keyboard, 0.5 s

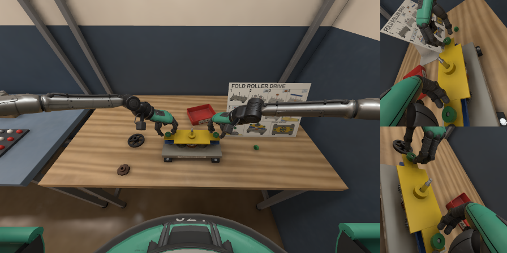R 124 464 371, 2 100 -1, -67 2 74, 35, tips 15 22 125, 24 72 125, 6 72 125, -10 40 66, -22 39 59. L -107 466 375, -1 100 0, -93 -1 -36, 35, tips 15 -22 124, 24 -72 125, 7 -72 125, -10 -40 66, -22 -39 59. Base. Head 0 47. Camera 605, 0 75 66, 100 0 0

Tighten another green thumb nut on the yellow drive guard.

R> q28 x1 L> a1 q29
